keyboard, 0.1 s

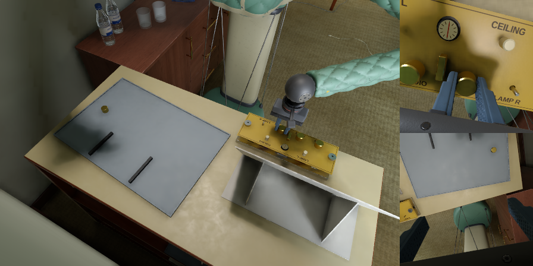R -221 295 664, 0 100 0, -85 0 53, 110. L 310 770 563, 0 100 -1, -88 0 47, 26. Camera 1660, 1 82 58, 100 -1 0

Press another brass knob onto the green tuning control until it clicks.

L> f2 x25
